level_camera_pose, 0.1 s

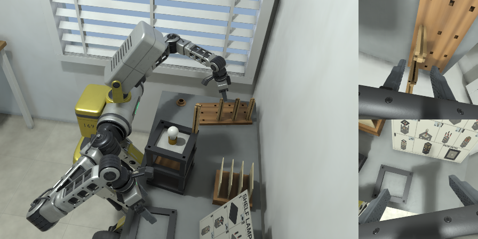R -60 912 517, 50 87 -7, 31 -25 -92, 110. L 283 1049 1241, 29 96 2, -6 0 100, 46. Base. Camera 1245, 3 70 71, 100 -5 0
R485728379550587493531475408110 L571762560529596502494500600046 B500500500

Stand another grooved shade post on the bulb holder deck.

L570769560530595502494500600046
